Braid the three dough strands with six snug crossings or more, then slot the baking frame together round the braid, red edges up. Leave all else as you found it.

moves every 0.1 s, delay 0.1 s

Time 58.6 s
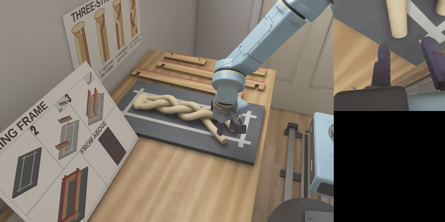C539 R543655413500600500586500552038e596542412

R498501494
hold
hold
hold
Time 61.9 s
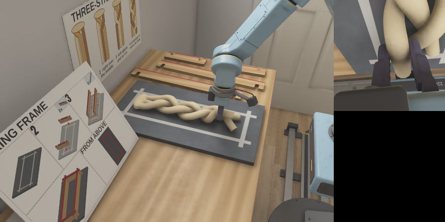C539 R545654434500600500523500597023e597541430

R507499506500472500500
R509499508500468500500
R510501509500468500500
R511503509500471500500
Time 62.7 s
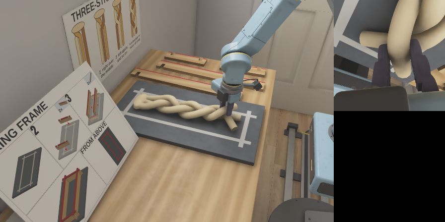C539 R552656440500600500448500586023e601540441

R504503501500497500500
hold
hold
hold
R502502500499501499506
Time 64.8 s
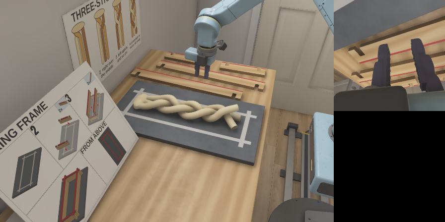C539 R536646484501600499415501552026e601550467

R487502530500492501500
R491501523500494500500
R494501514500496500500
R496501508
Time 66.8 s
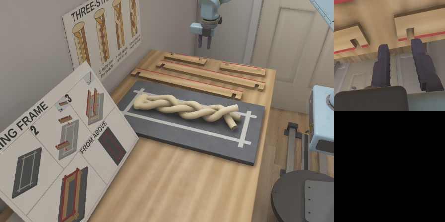C539 R547646548500600500408500539026e614559520

B500460500
B500472499
B500483500
hold
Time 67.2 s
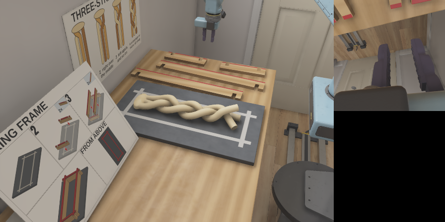C539 R552646563500600500408500539026e620559537

hold
R498507497494500503500 B500500500
R498515495487500506500
R497522494481500508500
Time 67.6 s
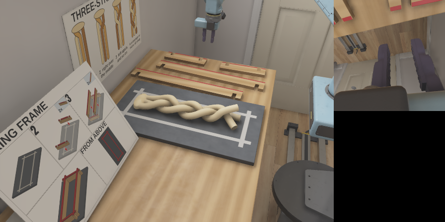C539 R552648562497600494408500539026e621560540

R495524490477500510500
R495523491476501511500
R496521492478501510500
R496519491484500507500
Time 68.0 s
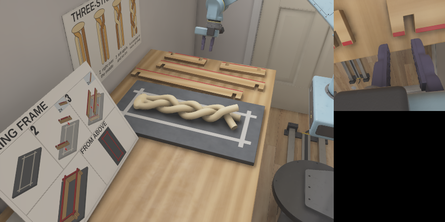C539 R550658559484591462408500539026e625571554

R496518492491500504500
R497516493496501502500
R498514495
R498512496
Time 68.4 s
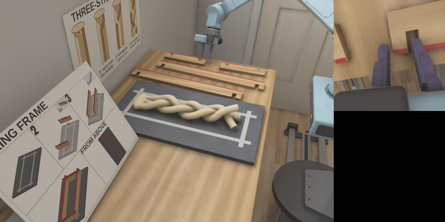C539 R549666556479585452408500539026e627580562

R498510497
R499507498
hold
hold
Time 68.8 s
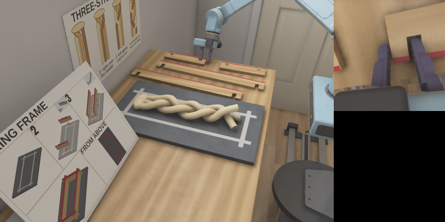C539 R548669555479585452408500539026e626583562

hold
R500500500500499500474
hold
hold
hold
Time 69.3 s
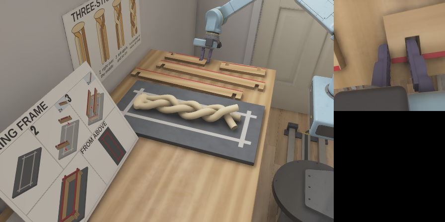C539 R548669555480585451408500539020e625583562

hold
hold
R500494499501500500500
R498483497502499499500
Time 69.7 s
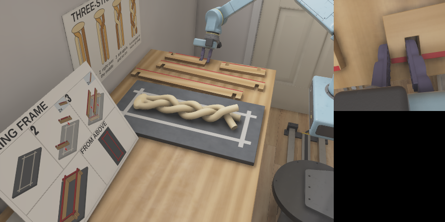C539 R548669554480585452408500539020e625583562

R492471492507495498500
R484464485513490496500
R481467482518486496500
R481474485519483498500
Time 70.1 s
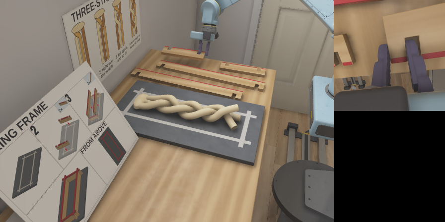C539 R543657550488592462404499529020e622575554

R482481488519481499500
R480483488519480499500
R479483486518480499500
R478484486518481500500
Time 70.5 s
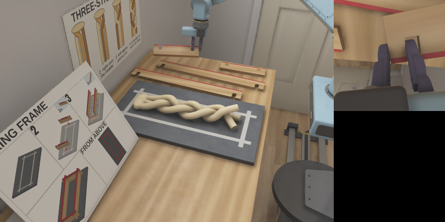C539 R535648544497599487400497501020e612568539

R477486484518481501500
R475487483518481503500
R474488483518481505500
R473490482517481508500
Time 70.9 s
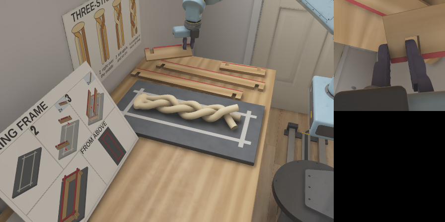C539 R525642537494599513404498472020e605565525

R472493481516481510500
R471494480516482510500
R470494478516481510500
R470495477516481510500
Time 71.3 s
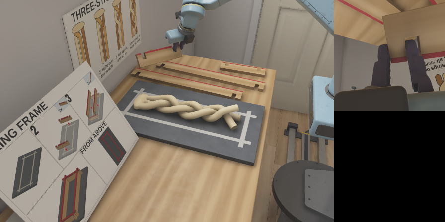C539 R513639528475591533416497446020e602563514

R470498477515481511500
R467500474514481512500
R462502469513480513500
R460504465510481514500
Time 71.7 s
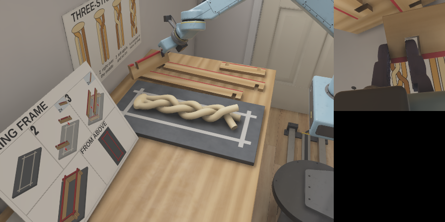C539 R499638517450576542435499424020e598564503

R459508463509481515500e484518477
R460511463509480515500
R467516468507483512500
R479521477503490507500
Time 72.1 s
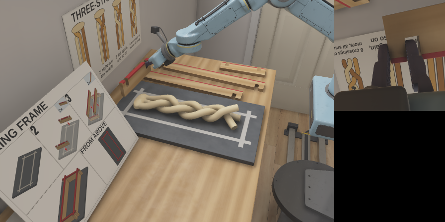C539 R482641502425557534459500409020e592571492

R488523487501496504500
R494523494
R497518497
R499513499
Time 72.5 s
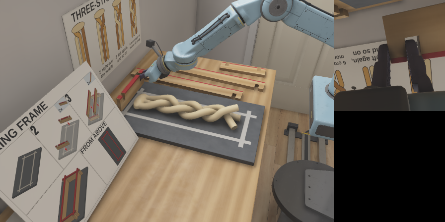C539 R477651496421553530465500407020e587580487

R499507500
R500503500
hold
hold
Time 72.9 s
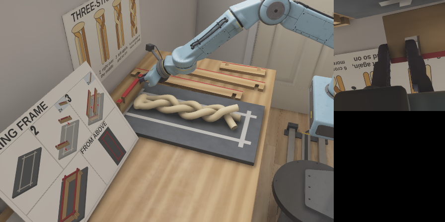C539 R477653496421553530464500407020e586583487

R500500500
R500501500
R501504500
R501507499499500501500
R501508499
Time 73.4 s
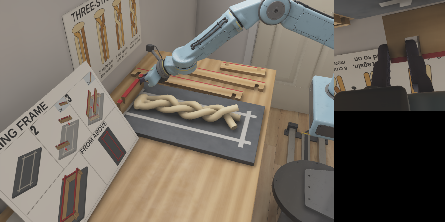C539 R477654496421553530464500407020e586583487

R501506500
hold
R500501501
hold
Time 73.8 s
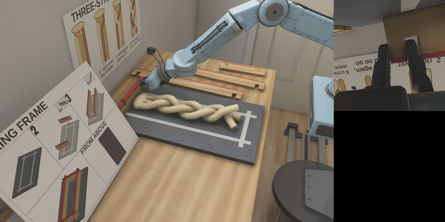C539 R477657496420552530464499407020e585584487

hold
R500500500500500500510
R500500500500500500503
hold
hold
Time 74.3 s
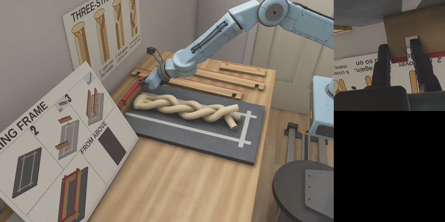C539 R477657496420552530464499407027e585584487

R500499501
R501494501
R502489500
R504486498
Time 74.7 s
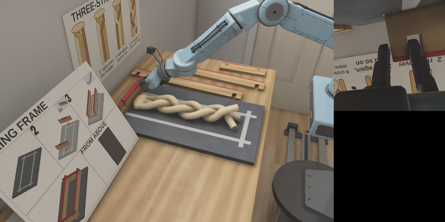C539 R477656496420552530464499407023e585584487

R506486497
R506489498
R505492499
R502497499
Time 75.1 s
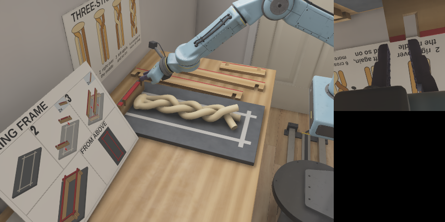C539 R480650495420552530465499407023e588578487

hold
hold
hold
R512495508497505499506
